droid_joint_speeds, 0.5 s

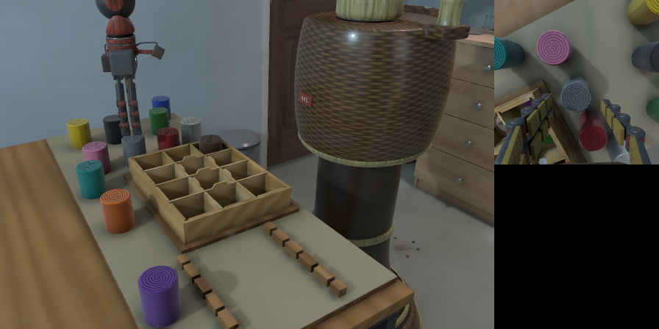R joints 11 32 45 72 1 31 3, 621 -115 886, 0 0 -100, -25 -97 0, 74. Torso joints 366. Base. Camera 757 877 1257, -36 -81 -45, -91 41 0

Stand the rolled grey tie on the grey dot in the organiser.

[0.00, 0.03, -0.01, -0.03, 0.00, 0.01, 0.01, 0.44, 0.000, 0.000, 0.000, 0.000]
